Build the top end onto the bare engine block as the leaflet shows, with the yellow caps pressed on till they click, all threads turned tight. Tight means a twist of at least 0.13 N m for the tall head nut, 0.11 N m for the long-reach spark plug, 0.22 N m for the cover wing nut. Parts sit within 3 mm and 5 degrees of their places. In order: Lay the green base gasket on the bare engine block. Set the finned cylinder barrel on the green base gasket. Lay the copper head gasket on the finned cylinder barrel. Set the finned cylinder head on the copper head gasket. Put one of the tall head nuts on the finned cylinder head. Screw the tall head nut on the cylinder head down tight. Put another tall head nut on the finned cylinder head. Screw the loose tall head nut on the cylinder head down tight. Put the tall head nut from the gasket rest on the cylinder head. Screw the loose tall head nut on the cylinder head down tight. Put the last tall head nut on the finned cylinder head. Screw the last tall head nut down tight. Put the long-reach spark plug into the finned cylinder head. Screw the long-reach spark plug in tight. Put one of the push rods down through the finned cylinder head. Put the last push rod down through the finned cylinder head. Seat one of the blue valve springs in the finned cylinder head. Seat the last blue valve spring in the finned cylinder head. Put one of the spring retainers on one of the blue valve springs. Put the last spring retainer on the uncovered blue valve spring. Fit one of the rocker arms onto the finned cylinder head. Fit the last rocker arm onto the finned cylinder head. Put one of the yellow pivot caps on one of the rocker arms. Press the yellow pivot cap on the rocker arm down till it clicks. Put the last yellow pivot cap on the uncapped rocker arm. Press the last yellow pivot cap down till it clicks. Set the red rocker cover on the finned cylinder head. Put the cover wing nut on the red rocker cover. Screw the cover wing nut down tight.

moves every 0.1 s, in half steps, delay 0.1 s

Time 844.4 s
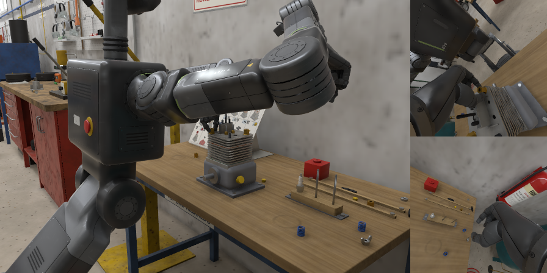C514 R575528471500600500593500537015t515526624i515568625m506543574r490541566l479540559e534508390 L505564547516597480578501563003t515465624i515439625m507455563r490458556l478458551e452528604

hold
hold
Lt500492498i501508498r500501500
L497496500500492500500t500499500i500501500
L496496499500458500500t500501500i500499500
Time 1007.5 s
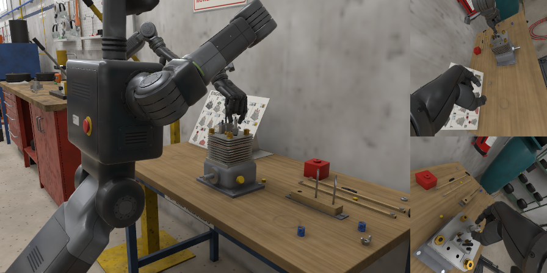C514 R525556540499600500581501442011t515528625i517564625m506544567r490542558l478541552e532481487 L463528619500600499408500540014t515474624i515432625m507457574r490460566l478461560e384524612

R501496496500386500500r500499505
R501498496500386500500l501500504
R501498496502386501500m500500502r500501503l500500502e548516406
R500498497502386501500r500500502
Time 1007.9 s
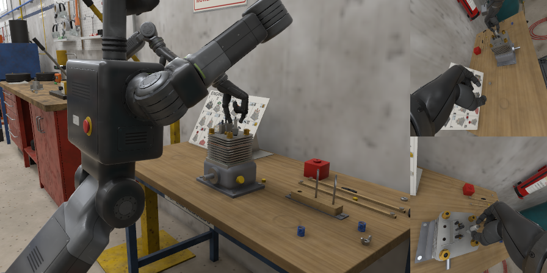C514 R525555540499600499598501518010t515529625i515565626m506543573r490540564l479539558e539480472 L463528619500600499408500540014t515474624i515432625m507457574r490460566l478461560e384524612

R501498496500386500500e546534395
R501500496500390500500t500504500i500497500
R502500497502400501500t500506500i501495500e526536422
R503498500502410501500t500506500i501494500
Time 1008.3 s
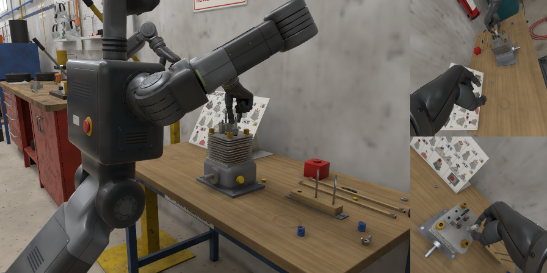C514 R525555540500600499555501583009t515530625i515564626m507543574r490540566l478539559e548486452 L463528619500600499408500540014t515474624i515432625m507457574r490460566l478461560e384524612

R503498500502426501500t500502499i500498499
R501500498502458501500t501507497i501492497m500500499r500500499l501500499
R502502497502498501500t501514495i502486495m500500497r500500497l501501498
R500500497500540500500t502520492i504480492l501500497e498494516
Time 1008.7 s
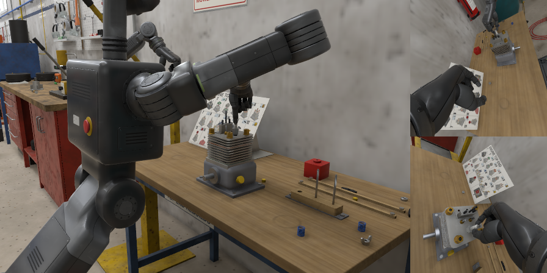C514 R525555540500600500508500600001t516535624i516560625m507543574r490540566l479539559e551492443 L463528619500600499408500539014t515474624i515432625m507457574r490460566l478461560e384525612

R498500496498570499500m500500497r500500497l501500497
R498500496500588500500t502519493i502480492m500500497r500500497l500500498
R497500498500602500500m500500497r500500497l500500498
R500500497500610500500t504518493m500500497r500500497l500500498
